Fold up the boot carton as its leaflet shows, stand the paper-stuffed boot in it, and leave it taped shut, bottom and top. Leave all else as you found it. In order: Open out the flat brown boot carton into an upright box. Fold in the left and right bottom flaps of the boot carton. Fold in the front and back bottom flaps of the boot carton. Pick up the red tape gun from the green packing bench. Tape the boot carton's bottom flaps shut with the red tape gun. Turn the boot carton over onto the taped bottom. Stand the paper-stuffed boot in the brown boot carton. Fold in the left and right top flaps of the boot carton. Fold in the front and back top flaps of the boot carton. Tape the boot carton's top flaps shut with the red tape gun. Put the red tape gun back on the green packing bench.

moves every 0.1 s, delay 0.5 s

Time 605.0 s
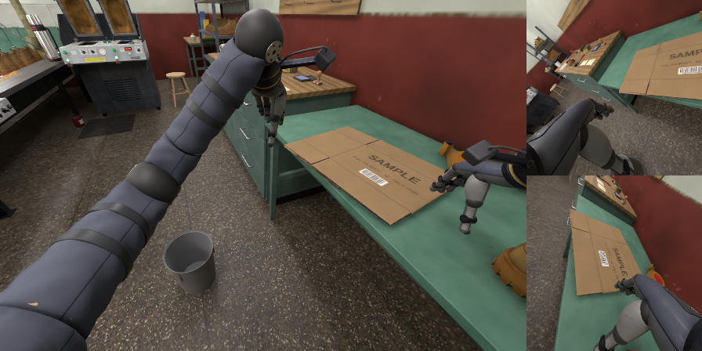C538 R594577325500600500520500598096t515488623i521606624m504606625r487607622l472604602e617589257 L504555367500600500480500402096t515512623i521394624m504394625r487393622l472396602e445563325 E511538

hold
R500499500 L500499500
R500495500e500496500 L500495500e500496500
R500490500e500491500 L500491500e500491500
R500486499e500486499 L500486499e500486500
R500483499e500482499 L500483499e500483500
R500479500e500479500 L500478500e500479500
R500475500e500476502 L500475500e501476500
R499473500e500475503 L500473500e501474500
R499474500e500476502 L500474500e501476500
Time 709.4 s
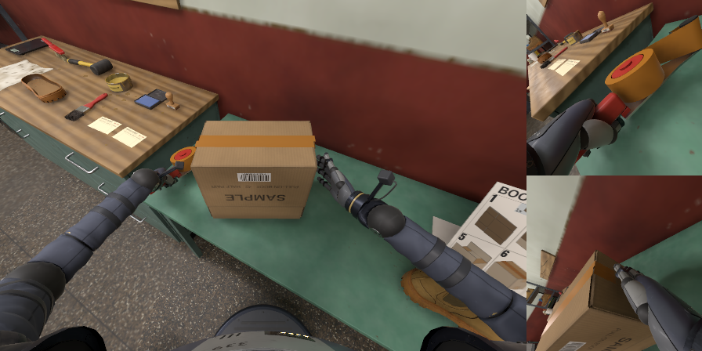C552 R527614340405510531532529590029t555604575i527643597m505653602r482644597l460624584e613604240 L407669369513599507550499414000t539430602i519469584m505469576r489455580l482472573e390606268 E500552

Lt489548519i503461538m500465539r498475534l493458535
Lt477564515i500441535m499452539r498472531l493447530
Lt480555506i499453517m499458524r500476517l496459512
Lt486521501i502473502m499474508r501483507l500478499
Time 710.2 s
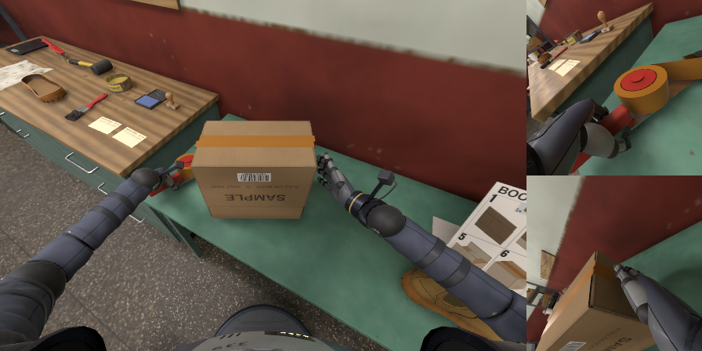C552 R527614340405510531532529590029t555604575i527643597m505653602r482644597l460624584e613604240 L407669369513599507550500414028t528477623i520431623m505437616r487432613l473433610e389606268 E500552

hold
hold
hold
hold
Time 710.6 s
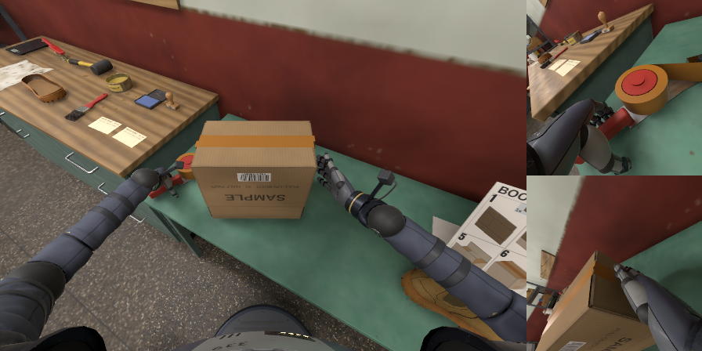C552 R527614340405510531532529590029t555604575i527643597m505653602r482644597l460624584e613604240 L407669369513599508550500414072t515497624i521409625m504410625r488414620l473411609e389606268 E500552

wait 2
L500486500
L500467500
L500455500
L500453499e485484502
L500453500e486483504
L500454501
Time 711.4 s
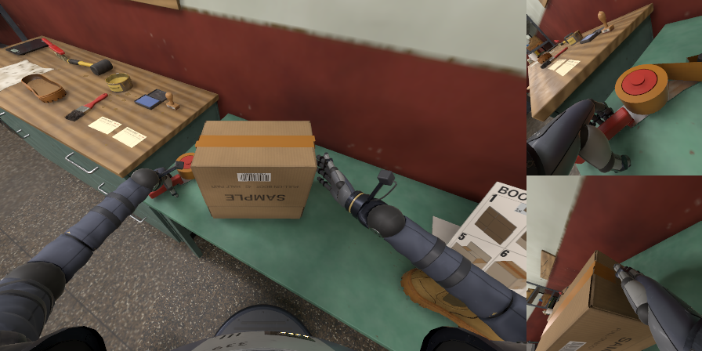C552 R527614340405510531532529590029t555604575i527643597m505653602r482644597l460624584e613604240 L407669369513599508550500414069t515495625i521411625m504411625r488410621l473410609e389606268 E500552

L500468501
L500486500
hold
hold
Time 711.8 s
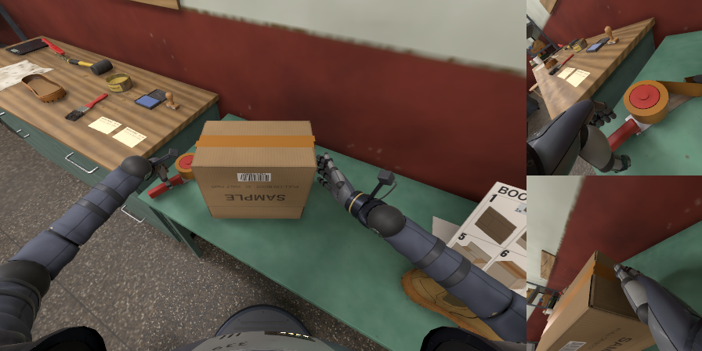C552 R527614340405510531532529590029t555604575i527643597m505653602r482644597l460624584e613604240 L407652369513599508550500414069t515495625i521411625m504411625r488410621l473410609e384601268 E500552

hold
hold
Lt501500500i500498500
Lt522487501i501488498m500493501r500498500
